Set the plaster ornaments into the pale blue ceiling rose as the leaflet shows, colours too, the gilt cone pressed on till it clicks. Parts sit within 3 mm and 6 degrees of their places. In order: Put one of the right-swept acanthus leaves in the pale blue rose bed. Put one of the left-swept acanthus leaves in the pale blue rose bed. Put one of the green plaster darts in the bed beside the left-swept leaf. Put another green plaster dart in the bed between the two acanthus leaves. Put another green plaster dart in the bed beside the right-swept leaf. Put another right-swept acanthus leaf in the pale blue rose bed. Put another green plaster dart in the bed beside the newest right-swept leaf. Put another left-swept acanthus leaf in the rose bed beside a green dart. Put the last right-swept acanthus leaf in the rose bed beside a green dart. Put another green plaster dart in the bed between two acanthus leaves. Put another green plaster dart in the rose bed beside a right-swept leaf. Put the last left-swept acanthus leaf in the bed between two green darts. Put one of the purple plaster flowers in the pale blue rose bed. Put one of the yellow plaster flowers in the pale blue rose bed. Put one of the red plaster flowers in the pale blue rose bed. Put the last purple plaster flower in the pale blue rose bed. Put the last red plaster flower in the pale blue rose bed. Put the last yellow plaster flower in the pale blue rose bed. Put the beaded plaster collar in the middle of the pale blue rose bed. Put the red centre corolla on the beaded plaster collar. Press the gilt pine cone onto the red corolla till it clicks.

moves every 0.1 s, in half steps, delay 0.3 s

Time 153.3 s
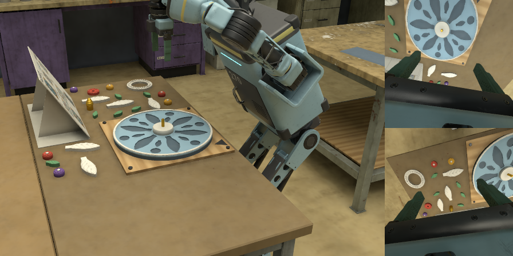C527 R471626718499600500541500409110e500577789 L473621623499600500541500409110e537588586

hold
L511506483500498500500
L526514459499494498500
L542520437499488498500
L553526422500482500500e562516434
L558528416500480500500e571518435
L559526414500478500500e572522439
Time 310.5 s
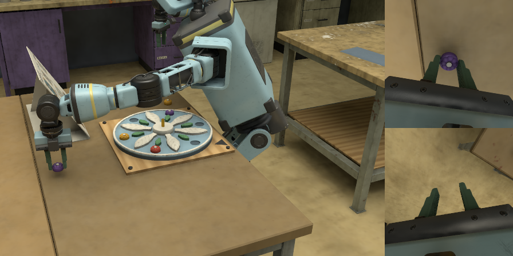C527 R459675829499600501456500410043e524637866 L391696566500600500597500525035e464638590

L500480500
hold
hold
hold
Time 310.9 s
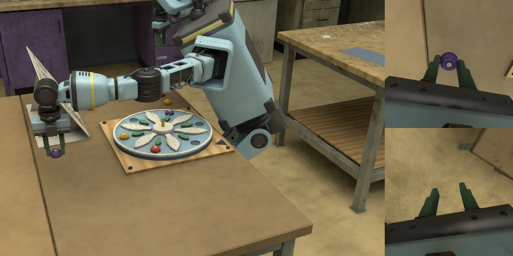C527 R459675829499600501456500410043e524637866 L391687566500600500597500525035e464635590

B498501504
B493506514
B486512528
B478517541
B472521553
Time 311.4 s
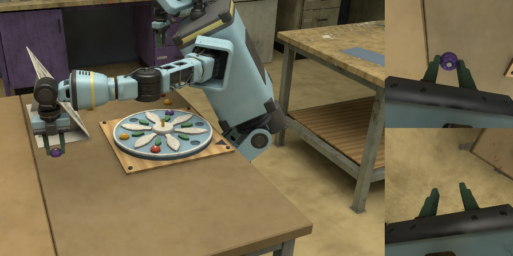C527 R458675829500600500456500410043e524637866 L392686565500600500597500525035e464635590

B467524562
B464526569
B462527572
B463527571
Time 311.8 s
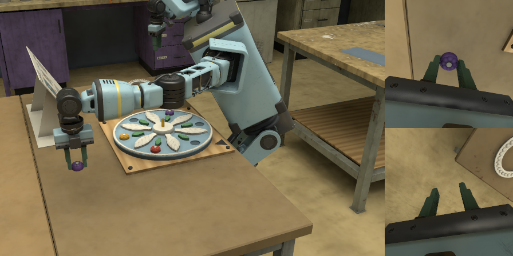C527 R454675811500600500467500406043e514637856 L419686541500600500593500536035e488635574

B465526567
B469523559
B474520550
B480515539
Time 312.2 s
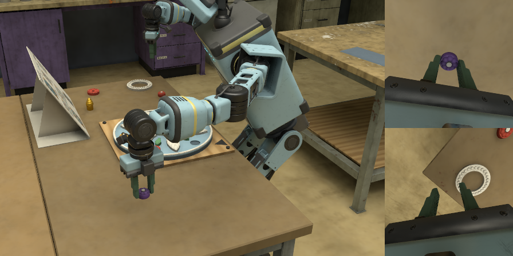C527 R452675779499600500488500401043e501637835 L476686507500600500583500556035e536635555

B487509525
B495504511
hold
hold
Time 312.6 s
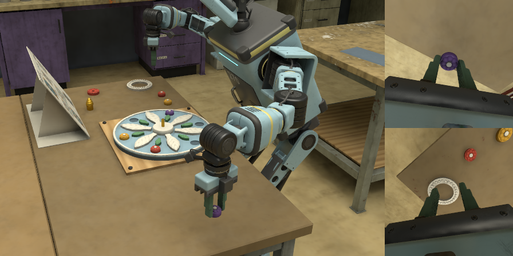C527 R455674755499600500504501400043e494637819 L522686491500600500573500568035e573635547

hold
hold
L502500499
hold
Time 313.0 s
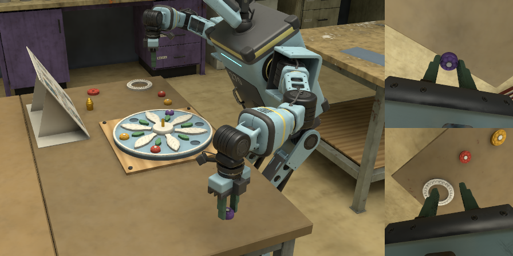C527 R455675752499600500506500400043e493637817 L526686490500600500572500569035e578635547

hold
hold
hold
L495500529
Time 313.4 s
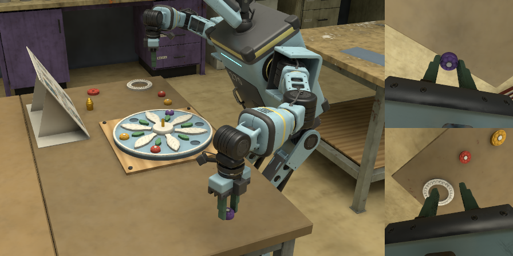C527 R455675752499600500506500400043e493637817 L526686490500600500572500569035e578635547

L489500561
L487498583
L482498595
L482500600502502499500
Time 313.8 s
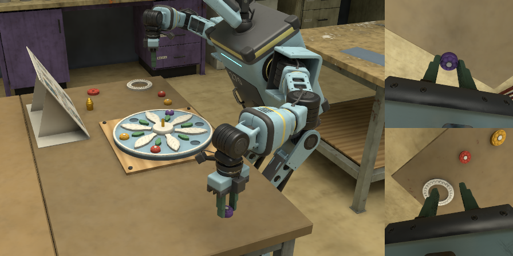C527 R455675752499600500506500400043e493637817 L525687494500600499572500569035e580635546

L483502603
L483502603
L481500604
L482500601500502500500e504494499
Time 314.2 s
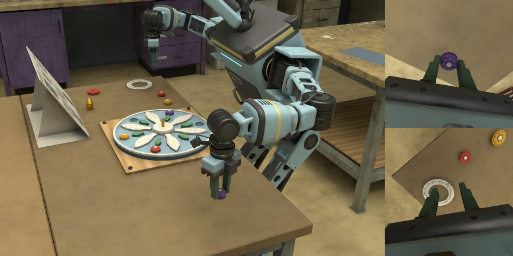C527 R455675752499600500506500400043e493637817 L522687515500600499573500569035e590636546

L482500601
L480500602
L480502602502502499500
L482502600
